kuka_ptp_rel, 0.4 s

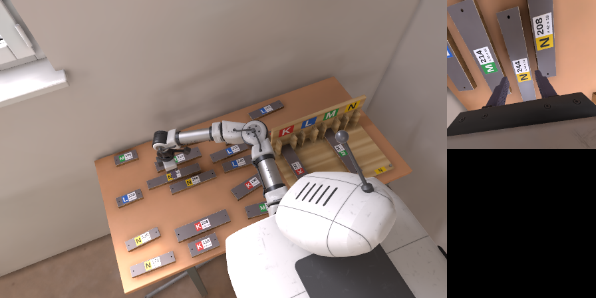R joints 14 100 -105 83 -78 76 157, 765 255 66, 0 0 -100, -100 1 0, 54. Torso joints 688. Base. Camera 10 256 1322, 51 -16 -84, -37 -93 -5

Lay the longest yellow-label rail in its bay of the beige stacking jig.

PTP_REL {A1 -0.61, A2 -1.92, A3 -1.65, A4 -0.25, A5 -1.61, A6 -1.88, A7 0.54}
